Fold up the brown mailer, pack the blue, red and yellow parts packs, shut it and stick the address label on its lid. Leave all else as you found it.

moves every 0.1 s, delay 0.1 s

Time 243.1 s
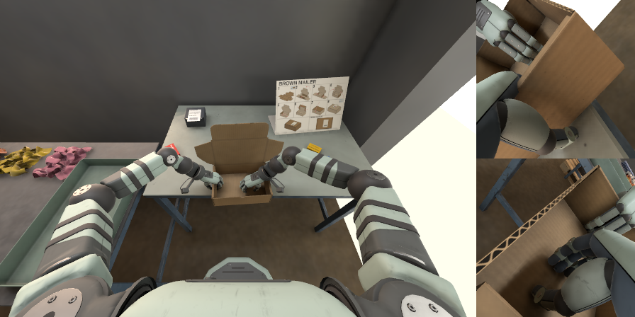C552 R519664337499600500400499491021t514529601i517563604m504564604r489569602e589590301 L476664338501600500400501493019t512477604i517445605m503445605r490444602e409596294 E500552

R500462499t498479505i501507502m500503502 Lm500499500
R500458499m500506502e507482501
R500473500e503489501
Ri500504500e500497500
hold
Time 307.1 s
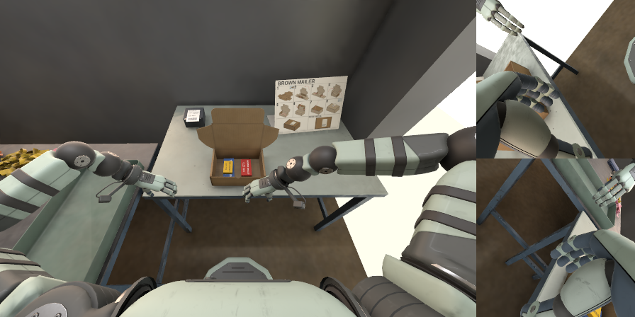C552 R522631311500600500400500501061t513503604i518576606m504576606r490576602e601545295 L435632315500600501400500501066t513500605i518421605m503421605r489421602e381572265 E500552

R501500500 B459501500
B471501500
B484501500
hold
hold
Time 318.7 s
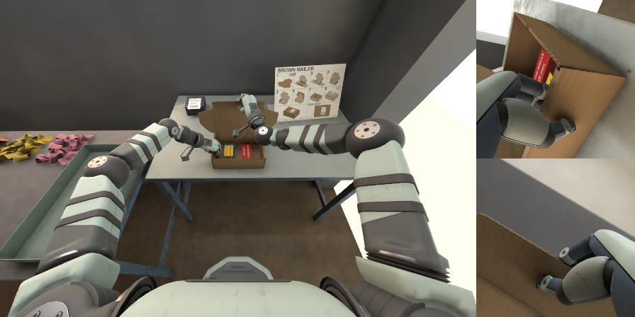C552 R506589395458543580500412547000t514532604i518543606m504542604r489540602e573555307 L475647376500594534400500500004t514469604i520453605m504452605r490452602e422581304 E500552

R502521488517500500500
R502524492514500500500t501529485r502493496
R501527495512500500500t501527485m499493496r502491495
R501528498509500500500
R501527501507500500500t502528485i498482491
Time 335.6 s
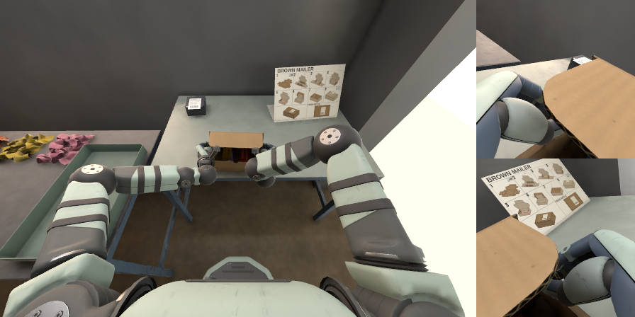C552 R532627372460538583590499543004t512532604i518550607m502548606r490544602e558561311 L474628373542538582589500455000t513464604i518452606m503453606r489457602e414584300 E500552

Rt500500499i500499500m500501500r500501500 Li498525487
Rt500498499i500501499m500503499r500503500
Rt500493500i500505499m500507499r500507500
Rt500487501i500508498m501509499r500511500
Rt500487501i499511498m501510500r500514500 Li498526486r500501499
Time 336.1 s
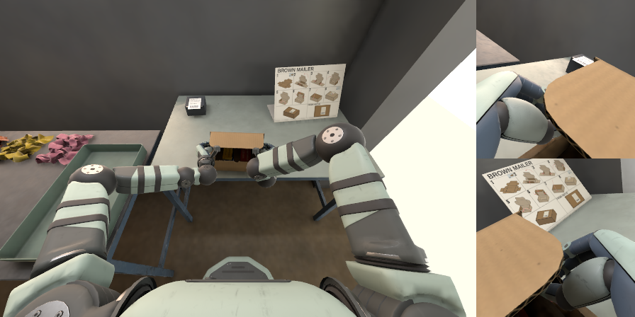C552 R531628371459539582590501545014t512528604i518555606m503554605r490549602e559560310 L475628373542538582589500454000t513465604i518453606m502454605r490457602e414584300 E500552

Rt500487501i499513498m501510500
Rt500489500i499512499m500510500r500513500
Rt500488500i500509501m500510500r500512500
Rt500488500i500507501m500511500r500513500
Rt500488500i500508501m500511500r500512500
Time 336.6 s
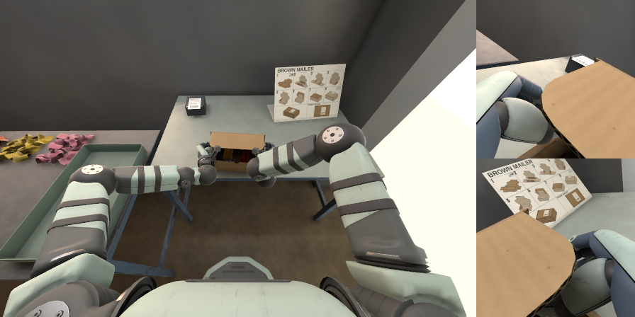C552 R531628371459540582589501545049t512509605i517572605m503569605r490569602e559559310 L475628373543538582589499454000t512466604i518454605m502455605r489457602e414584300 E500552

Rt501490500i500508500m500510500r500511500 Lt501474487i498525486r500500501
Rt501494500
hold
Lr500502499
R501499498
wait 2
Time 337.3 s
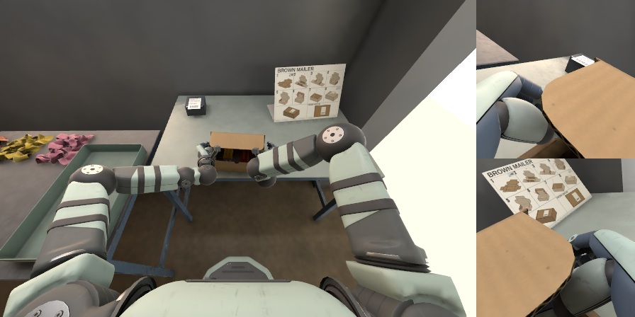C552 R531628371459540582589501545071t513497605i517581605m503581605r490581602e559559310 L475628373543539582589499454000t512466604i518454605m502455605r489457602e414584300 E500552

R500498499
hold
R501498498 Li498525485m502510494r500501500
hold
R502498496500499500500
R505495483500496500500
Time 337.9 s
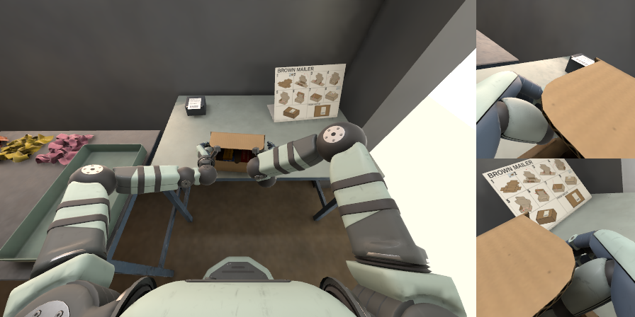C552 R531627371459540582589501545071t513497605i517581605m503581605r490581602e559559310 L475628373543539582589499454000t513466604i518455605m503455605r489457602e414584300 E500552

R510492472499492499500e505483497
R514494477498490498500e511471493 L504502497499503500500
R515497488498490498500e514466490
R516500494498491498500e509465488
R514500495498491498500e491463487
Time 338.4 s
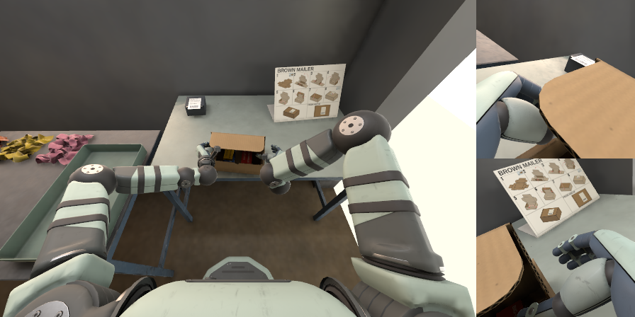C552 R536625362449542575583500556071t513497605i517581605m503581605r490581602e564549308 L475628372544538582588499453000t512466604i518455605m503455605r489457602e414584300 E500552

R513499496498490498500e469465487
R514498498498490499500e452474489
R515496500498491499500e444489491
R516495503498491498500e449505495
R514493505498489498500e465516501
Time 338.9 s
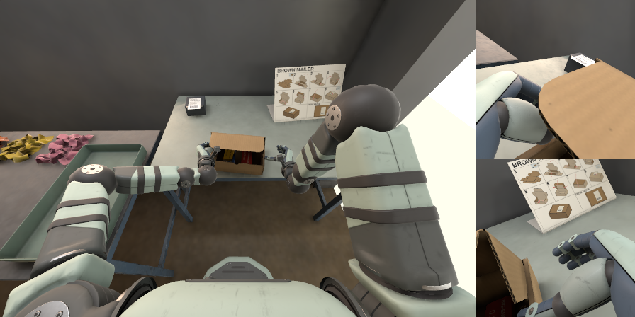C552 R543625361438547563571499570071t513497605i517581605m503581605r490581602e548535302 L475629372544538581588499453000t512466604i518455605m503456605r489457602e414584300 E500552

R513493506498488499500e485521507
R515493508498487498500e507518510 Lt502474487m501508495
R517492510497484497500e528512511
R516491510497482496500e537504508
R512489509498482495500e531499504 L503502499
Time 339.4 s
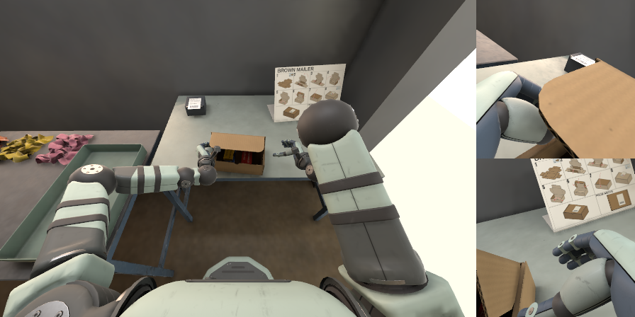C552 R550622365428553545553499585071t513497605i517581605m503581605r490581602e544542304 L475628372544538581588499453000t513466604i518455605m504455604r489457602e414584300 E500552

R504486507498483492500e518493499
R495482504498485490500e506486495
R487479501498486489500e493482491
R481478499498487488500e485481489
R479477499499487487500e485478486
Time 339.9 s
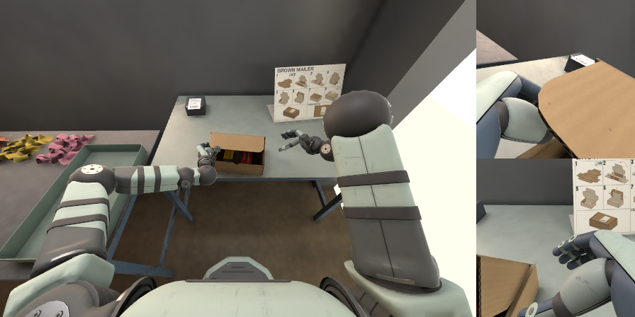C552 R550614367427566520525498597071t513497605i517581605m503581605r490581602e551537303 L475629372544538581588499453000t513466604i518455605m504455604r489457602e414584300 E500552

R478477498499487487500e490476484
R478478498499487487500e492477483
R477479498498487486500e493479484
R475482500498487486500e491484486
R473486501499487487500e489491490
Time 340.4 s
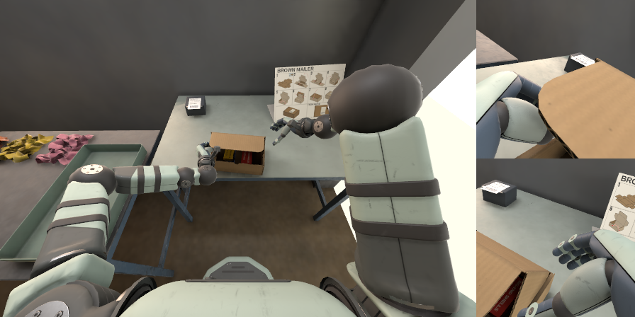C552 R538603366443582503500497600071t513497605i517581605m503581605r490581602e545525294 L475629372544538581588499453000t513466604i518455605m504455604r489457602e414584300 E500552

R470492503499487487500e490496494
R468496504499487487500e492499497
R465499505499487487500e492502499
R463501505499487487500e492506502 Li498525485m500507496
R459505506499490490500e492509505
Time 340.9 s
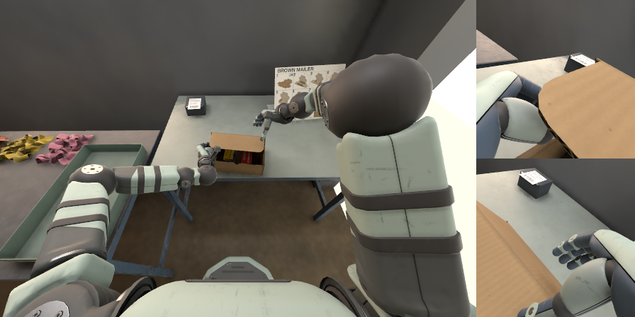C552 R523600368466593489476502597071t513497605i517581605m503581605r490581602e540522291 L475629372544538581588499453000t513466604i518455605m504455604r489457602e414584300 E500552

R455511505499494494500e493511507
R466510503e496510507
R486504500
R499501499
hold
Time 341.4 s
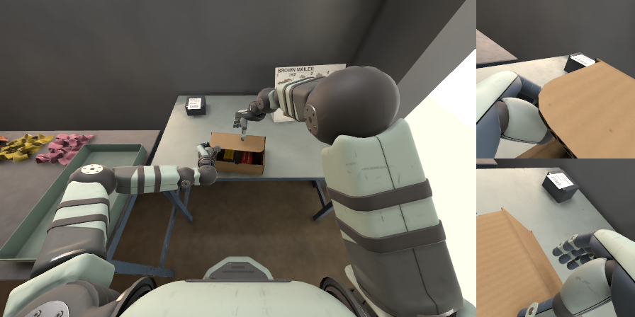C552 R506603370477596485467507594071t513497605i517581605m503581605r490581602e537525292 L475628372544538581588499453000t513466604i518455605m503456604r489457602e414584300 E500552

hold
hold
hold
R502500500
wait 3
R501504497500501500500
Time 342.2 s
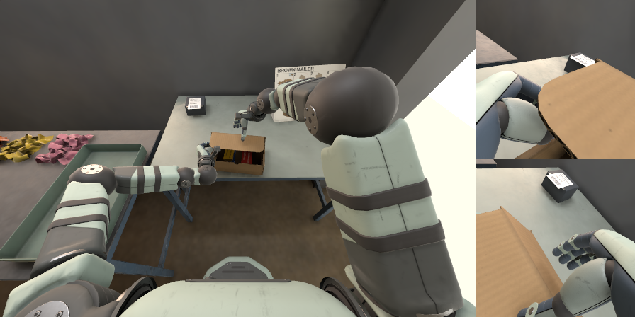C552 R506604370477596485467506594071t513497605i517581605m503581605r490581602e537525292 L475628372544538581588499453000t513466604i518455605m503456604r489457602e414584300 E500552

R501508495500503500500e500500501
R501511494500504500500e501500500
R501510494501504500500e501500500
R501511494501503500500e500501501
R500509494500503500500e500501501
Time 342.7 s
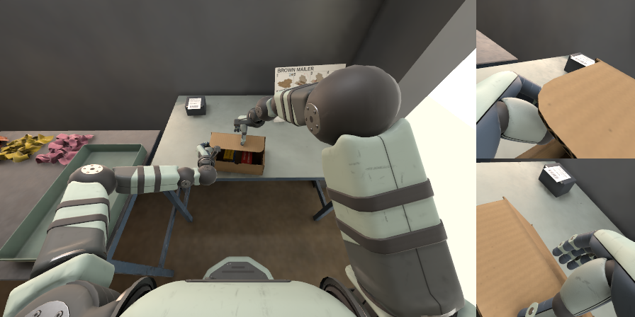C552 R506608368476596487472506596071t513497605i517581605m503581605r490581602e536525292 L475628372544538581588499453000t513466604i518455605m503456604r489457602e414584300 E500552

R501507496e500503502 Lt503474488m500506498
Re501502502
Rt499501500
hold
hold
hold
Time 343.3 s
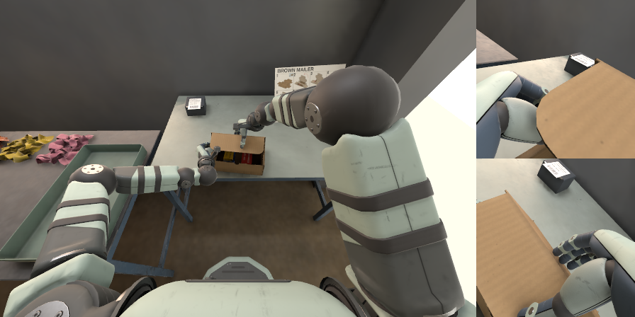C552 R506611368476596487475506596071t513498605i517581605m503581605r490581602e537525292 L475629372544538581588499453000t513466605i518455605m503456605r489457602e414584300 E500552

Lt501486495i499513494m501503498
Lt500499500i500501500m500501500r500500501
Ri500499501 L503501498t500501500i499500500m500499500r500499500
Li499500500
Rt499500499i500499500 Lt500500499i499500499m500499499r500498500
Lt500501499i500500499m500499499r500498500
Lt500505500i500496499m500495500r500495500
